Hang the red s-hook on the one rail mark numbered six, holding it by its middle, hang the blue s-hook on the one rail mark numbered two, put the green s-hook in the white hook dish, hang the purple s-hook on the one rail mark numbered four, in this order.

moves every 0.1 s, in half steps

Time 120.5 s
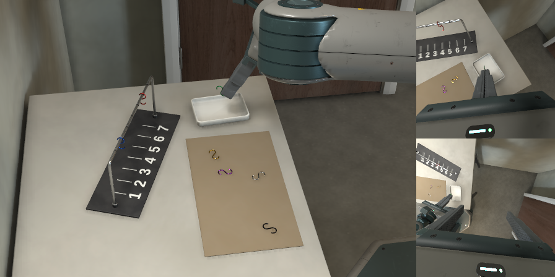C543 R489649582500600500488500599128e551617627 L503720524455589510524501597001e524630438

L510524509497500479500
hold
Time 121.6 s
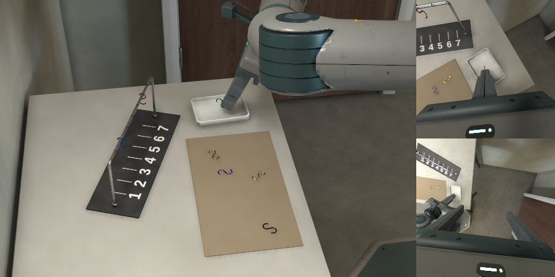C543 R489649582500600500488500599128e551617627 L503729525464593509524500597001e525637439

L502508499
L502504499500500500525
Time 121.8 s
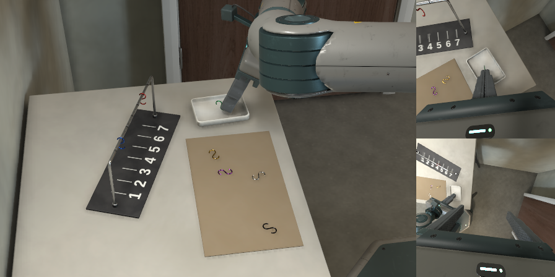C543 R489648582500600500488500599128e551617627 L503730525464593509524500597001e525638440

hold
hold
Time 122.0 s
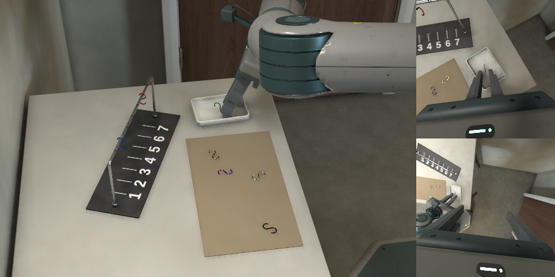C543 R489648582500600500488500599128e551617627 L503731525464593509524500597025e525638440

hold
hold
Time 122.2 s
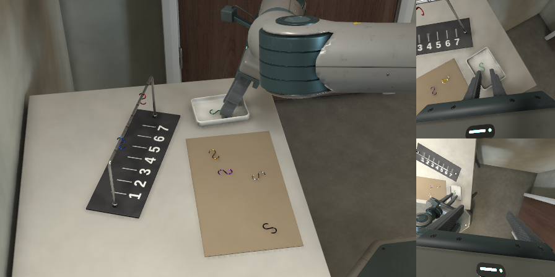C543 R489648582500600500488500599128e551617627 L503731525464593509524500597025e525638440

hold
hold
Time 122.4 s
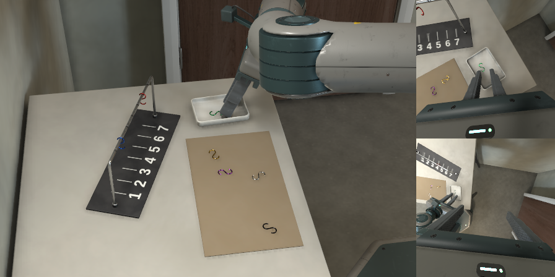C543 R489648582500600500488500599128e551617627 L503731525464593509524500597025e525638440

L502486499
L503472497
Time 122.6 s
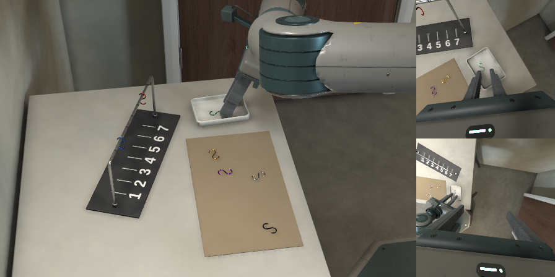C543 R489648582500600500488500599128e551617627 L503731525464593509524500597025e525638440

L503454488499500496500
L502440474496500491500
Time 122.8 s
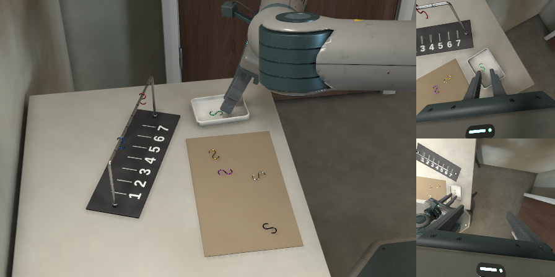C543 R489649582500600500488500599128e551617627 L503727525464593509524500597025e525636439

L501438441495502485500
L504444411494502480500
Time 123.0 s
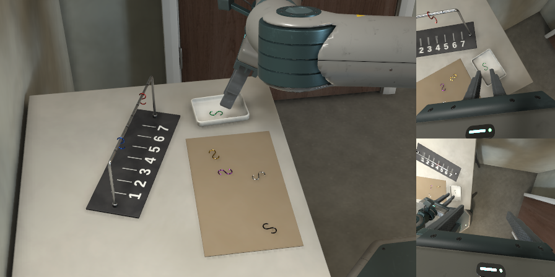C543 R489649582500600500488500599128e551617627 L503722522468594508524500597025e524632435

L505462382495502478500
L506480370493500476500
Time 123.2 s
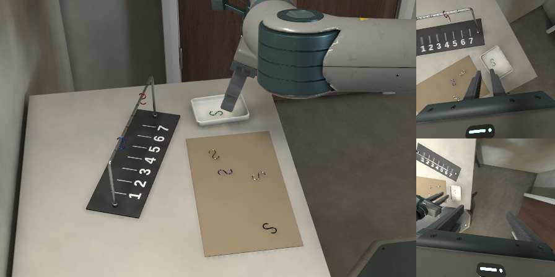C543 R489648582500600500488500599128e551617627 L503718513474596507524500597025e523629426

L507502364494500474500e503494388
L506518368492500473500
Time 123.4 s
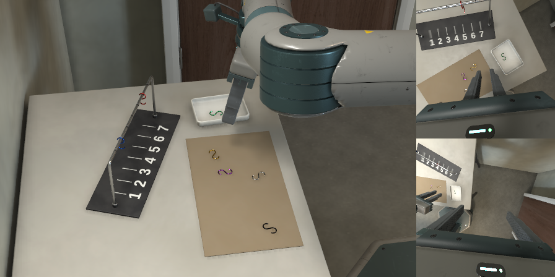C543 R489648582500600500488500599128e551617627 L504718501481598505524500597025e523628416

L505536380494502474500
L505550397493502476500
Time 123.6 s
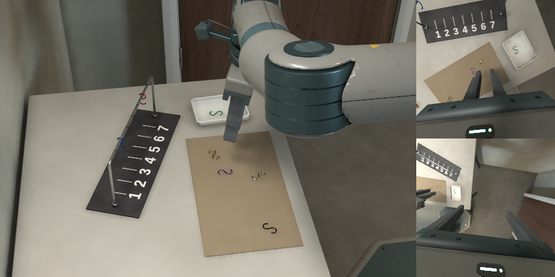C543 R489648582500600500488500599128e552617627 L504719493486599504525500597025e524629408

L505550427495500478500
L504542458494500482500
